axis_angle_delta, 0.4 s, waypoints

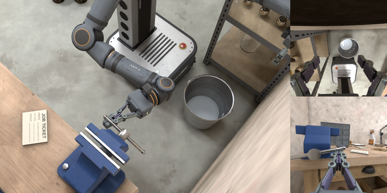R 359 -647 920, -17 -95 25, -98 18 1, 0. L 622 74 715, 0 0 -100, 0 -100 0, 106. Camera 631 -816 1795, -26 32 -91, 75 66 2

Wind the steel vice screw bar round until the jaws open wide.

right position: 7.6 0.5 7.4; rotation: -0.53 -0.21 -0.82 0.8
left position: 0.0 0.2 -0.1; rotation: -0.75 -0.44 0.50 0.1
